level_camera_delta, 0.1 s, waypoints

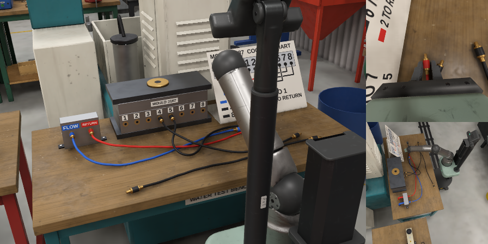R 316 753 1460, 50 82 28, 49 0 -87, 22. Camera 774, -1 46 89, 100 3 0

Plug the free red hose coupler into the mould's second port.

R499505500499499500500
